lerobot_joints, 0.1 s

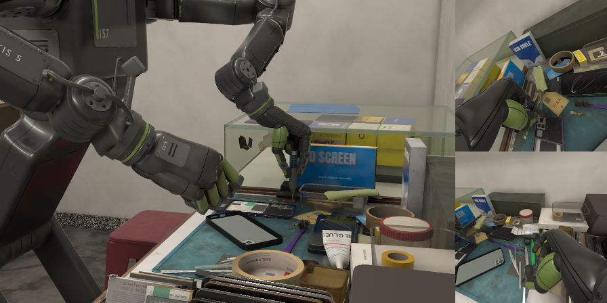R joints 104 86 -144 123 30 -6 93, 370 -243 135, 0 65 -76, 100 0 0, 16, tips 17 25 107, 17 69 108, 6 44 74, -10 40 66, -21 39 59. L joints 87 22 -121 115 -140 88 -41, 435 94 94, 8 -5 -100, -86 -51 -4, 2, tips 17 -34 124, 16 -56 126, 6 -45 62, -10 -44 55, -20 -38 54. Torso joints 450. Base. Camera 609 -901 349, -29 93 -21, 95 30 -1
{"right_j1.pos": 104.3, "right_j2.pos": 85.7, "right_j3.pos": -144.2, "right_j4.pos": 123.5, "right_j5.pos": 30.3, "right_j6.pos": -5.6, "right_j7.pos": 92.6, "right_grip.pos": 17, "right_thumb_x.pos": 17.2, "right_thumb_y.pos": 25.3, "right_thumb_z.pos": 106.5, "right_index_x.pos": 17.2, "right_index_y.pos": 68.7, "right_index_z.pos": 107.6, "right_middle_x.pos": 6.4, "right_middle_y.pos": 43.8, "right_middle_z.pos": 74.0, "right_ring_x.pos": -9.6, "right_ring_y.pos": 40.0, "right_ring_z.pos": 66.1, "right_little_x.pos": -21.1, "right_little_y.pos": 39.1, "right_little_z.pos": 59.4, "left_j1.pos": 87.1, "left_j2.pos": 21.8, "left_j3.pos": -121.0, "left_j4.pos": 115.3, "left_j5.pos": -139.9, "left_j6.pos": 87.7, "left_j7.pos": -40.7, "left_grip.pos": 2, "left_thumb_x.pos": 16.8, "left_thumb_y.pos": -34.0, "left_thumb_z.pos": 124.0, "left_index_x.pos": 16.2, "left_index_y.pos": -55.8, "left_index_z.pos": 125.7, "left_middle_x.pos": 6.5, "left_middle_y.pos": -45.3, "left_middle_z.pos": 62.0, "left_ring_x.pos": -10.0, "left_ring_y.pos": -43.7, "left_ring_z.pos": 55.4, "left_little_x.pos": -20.4, "left_little_y.pos": -38.3, "left_little_z.pos": 54.4, "t1.pos": 450.3, "forward.pos": 0.0, "left.pos": 0.0, "turn_left.pos": 0.0}

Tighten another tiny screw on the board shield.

{"right_j1.pos": 105.7, "right_j2.pos": 85.7, "right_j3.pos": -145.4, "right_j4.pos": 123.7, "right_j5.pos": 31.3, "right_j6.pos": -5.7, "right_j7.pos": 91.7, "right_grip.pos": 17, "right_thumb_x.pos": 17.4, "right_thumb_y.pos": 24.7, "right_thumb_z.pos": 106.6, "right_index_x.pos": 17.4, "right_index_y.pos": 69.2, "right_index_z.pos": 107.7, "right_middle_x.pos": 6.4, "right_middle_y.pos": 43.7, "right_middle_z.pos": 73.3, "right_ring_x.pos": -9.6, "right_ring_y.pos": 40.1, "right_ring_z.pos": 66.1, "right_little_x.pos": -21.4, "right_little_y.pos": 39.5, "right_little_z.pos": 59.0, "left_j1.pos": 83.5, "left_j2.pos": 15.1, "left_j3.pos": -114.5, "left_j4.pos": 105.4, "left_j5.pos": -125.4, "left_j6.pos": 100.6, "left_j7.pos": -24.3, "left_grip.pos": 0, "left_thumb_x.pos": 18.1, "left_thumb_y.pos": -52.1, "left_thumb_z.pos": 118.0, "left_index_x.pos": 20.1, "left_index_y.pos": -36.5, "left_index_z.pos": 117.5, "left_middle_x.pos": 6.5, "left_middle_y.pos": -45.3, "left_middle_z.pos": 61.9, "left_ring_x.pos": -10.2, "left_ring_y.pos": -43.8, "left_ring_z.pos": 55.2, "left_little_x.pos": -19.8, "left_little_y.pos": -38.3, "left_little_z.pos": 54.5, "t1.pos": 449.1, "forward.pos": 0.2, "left.pos": 0.0, "turn_left.pos": 0.0}
